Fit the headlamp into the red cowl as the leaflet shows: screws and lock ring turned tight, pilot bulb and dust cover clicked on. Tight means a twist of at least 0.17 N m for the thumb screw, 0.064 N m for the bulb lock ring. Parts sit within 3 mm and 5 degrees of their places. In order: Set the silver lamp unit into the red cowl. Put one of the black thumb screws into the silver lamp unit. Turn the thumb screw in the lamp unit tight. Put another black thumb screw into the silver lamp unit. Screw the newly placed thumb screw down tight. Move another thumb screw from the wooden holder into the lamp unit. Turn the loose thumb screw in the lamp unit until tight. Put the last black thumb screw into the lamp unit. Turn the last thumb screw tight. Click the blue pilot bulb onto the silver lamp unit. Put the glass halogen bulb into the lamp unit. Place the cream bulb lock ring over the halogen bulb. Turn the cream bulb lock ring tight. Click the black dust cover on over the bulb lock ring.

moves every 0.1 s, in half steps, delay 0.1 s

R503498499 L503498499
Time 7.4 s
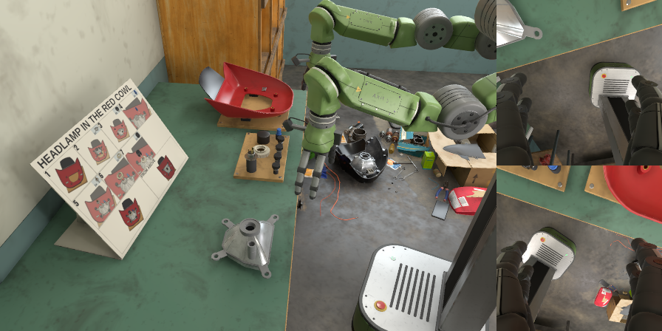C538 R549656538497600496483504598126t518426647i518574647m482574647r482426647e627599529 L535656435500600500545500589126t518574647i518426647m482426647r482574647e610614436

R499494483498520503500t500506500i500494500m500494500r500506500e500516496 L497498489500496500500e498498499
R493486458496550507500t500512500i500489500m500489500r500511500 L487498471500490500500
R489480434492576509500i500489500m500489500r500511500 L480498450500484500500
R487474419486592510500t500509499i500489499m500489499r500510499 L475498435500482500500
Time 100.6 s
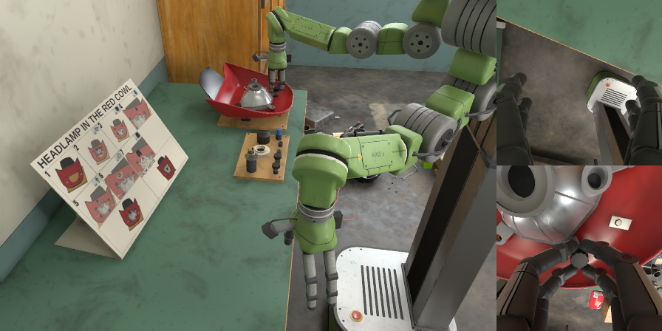C538 R520672587500600500494500600000t519492647i518508647m482509647r482490647e586612547 L522655364500600500481500598126t518574647i518426647m482426647r482574647e581610410

Rt500505498i500491496m500493497r500507497
Rt500520489i500470482m500472484r500528484
Rt500529481i500459470m500461472r500539472
R501498498t500534474i500453459m500455461r500544462
Rr500544462
Rt500533476i500454460m500456462r500543463
hold
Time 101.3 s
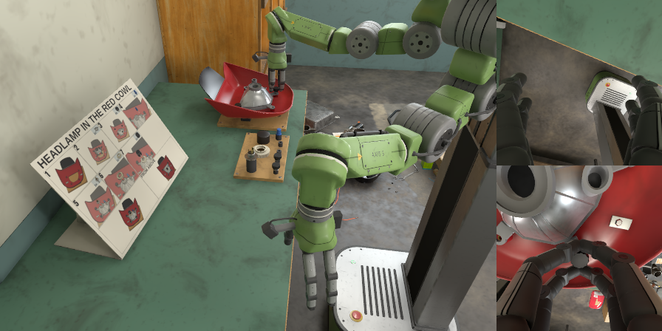C538 R520672587500600500494500600000t519497645i518505647m482505646r482496645e586613547 L521655364500600500481500598126t518574647i518426647m482426647r482574647e581610410

hold
R500498500500546500500
R497498501500592500500
R499498502499614502500t499534474i500452456m500454459r500545460
R499498502499616502500t499537470i500449449m500451452r500548453
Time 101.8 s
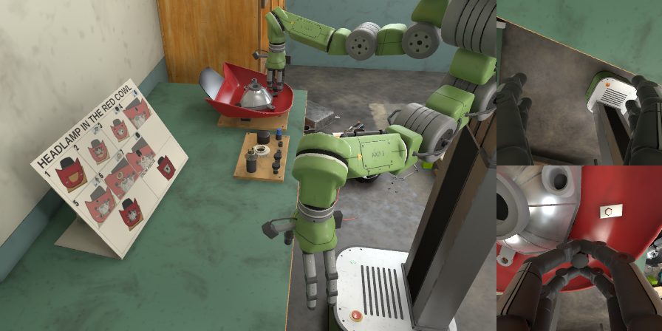C538 R520672587500600500535500594000t519497645i518505647m482505646r482496645e586614547 L522655364500600500481500598126t518574647i518426647m482426647r482574647e581610410

R501498503500618500500t499540465i500447441m500449444r500550446
R501498503500618500500t500541462i500446437m500448440r500551442
R503498502500616500500
R503498502500616500500
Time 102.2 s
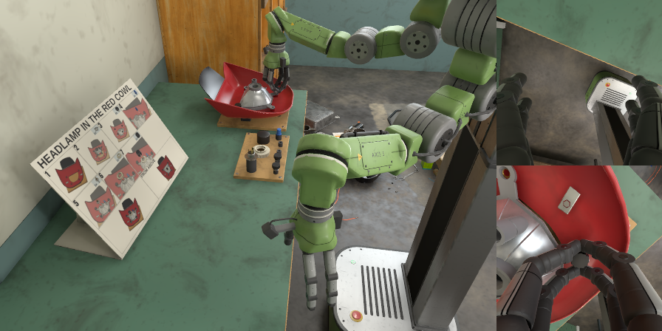C538 R520672587500600500593500537000t519497645i518506647m482505646r482496645e585617547 L521655364500600500481500598126t518574647i518426647m482426647r482574647e581610410

R503498502500618500500t499540464
R503498502500618500500m500448441
R504498500500616500500
R504498500500616500500t500540464
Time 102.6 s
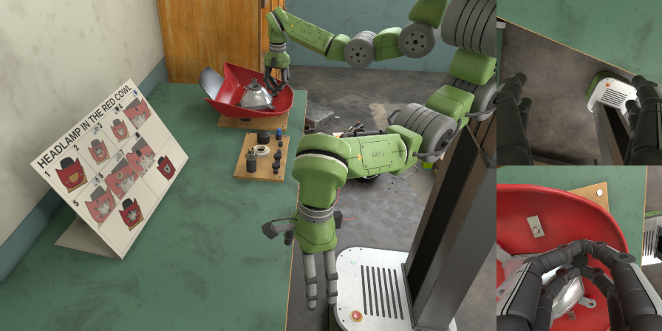C538 R520672587500600500590500456000t518498644i518506647m482505646r482496645e585621547 L522655364500600500481500598126t518574647i518426647m482426647r482574647e581610410

R504498500500618500500
R504498500500618500500
R504498500500616500500
R504500500500616500500
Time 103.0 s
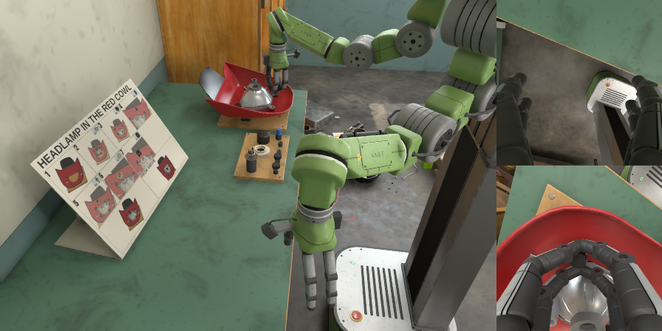C538 R520672587500600500528500404000t518498644i518506647m482505646r482496645e585624547 L521656364500600500481500598126t518574647i518426647m482426647r482574647e581610410

R506500499499618502500
R506498499499618502500
R506500499498616499500
R505500496498618499500
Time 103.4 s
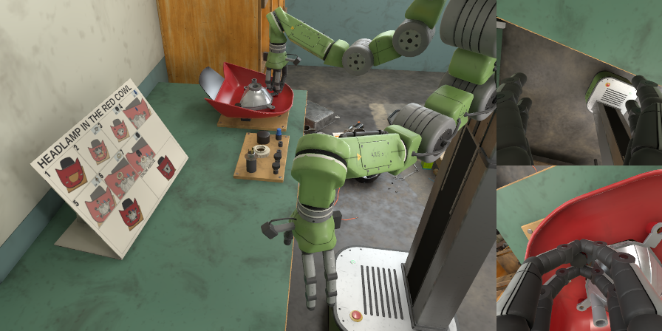C538 R520672587499600501448500415000t518498644i518506647m482505646r482496645e585627547 L521655364500600500481500598126t518574647i518426647m482426647r482574647e581610410

R505500496498618499500
R505500496499616502500
R503500495499616502500
R503500495498618499500
